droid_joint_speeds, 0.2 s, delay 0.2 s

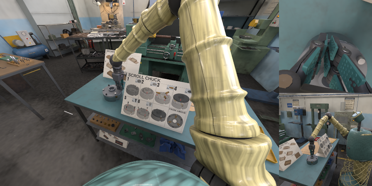R joints 138 10 24 97 -31 -49 -14, 775 -97 84, 1 1 -100, -74 67 0, 6. Torso joints 556. Base. Head -20 40. Camera 130 -30 554, 72 -27 -64, -35 -94 0

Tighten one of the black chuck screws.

[-0.18, 0.28, 0.37, -0.01, -0.53, -0.26, -1.69, 0.83, 0.000, 0.000, 0.000, 0.00, 0.00, 0.00]
